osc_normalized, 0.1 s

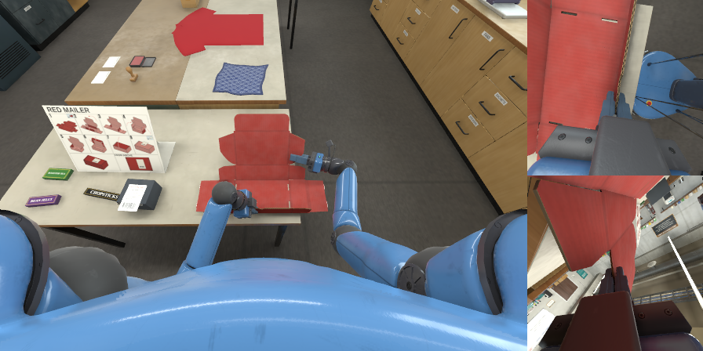R 579 -130 907, 34 94 -9, -82 34 47, 7. L 358 40 849, 10 -35 -93, -99 0 -11, 7. Base. Head 0 60. Camera 94 0 1583, 50 0 -87, 0 -100 0

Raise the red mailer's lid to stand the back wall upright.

[-0.066, -0.001, 0.015, 0.011, -0.151, 0.036, 1.00, 0.000, 0.000, 0.000, 0.000, 0.000, 0.000, 1.00, 0.000, 0.000, 0.000, 0.000, 0.000]
